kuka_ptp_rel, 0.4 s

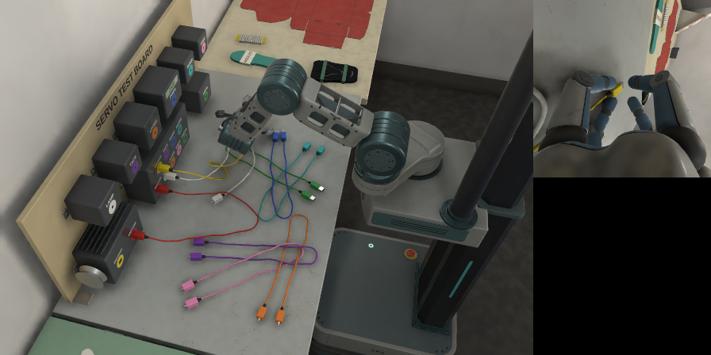R joints -55 57 58 100 59 10 116, 517 -161 850, -1 -85 -53, -72 -37 59, 35, tips 0 -27 157, 27 0 158, 0 27 157, -26 0 157. Torso joints 590. Base. Camera 223 992 1932, 15 -63 -76, -97 -24 1

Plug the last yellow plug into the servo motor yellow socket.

GRIP(0.0)
SET_thumb({thumb_x 0.0, thumb_y 19.0, thumb_z -7.9})
SET_index({index_x -27.7, index_y 0.0, index_z -12.8})
SET_middle({middle_x 0.0, middle_y -26.5, middle_z -11.9})
SET_ring({ring_x 28.9, ring_y 0.0, ring_z -13.1})
